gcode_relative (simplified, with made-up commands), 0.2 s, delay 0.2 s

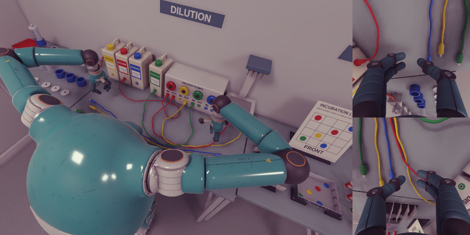R 391 -323 93, 12 -10 -99, 93 37 8, 24, tips 0 -21 146, 12 20 147, -12 19 147. L 391 356 94, 13 10 -99, -94 33 -9, 24, tips 0 21 145, 12 -20 147, -12 -20 147. Base. Camera -150 -293 784, 61 20 -76, 41 -91 8

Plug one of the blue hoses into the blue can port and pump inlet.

T1 G91 G1 X-14.8 Y-19.4 Z-17.5 A0.1 B0.7 C-5.5 S23.5
T2 G91 G1 X-14.2 Y25.9 Z-17.4 A-0.2 B0.4 C6.0 S23.8
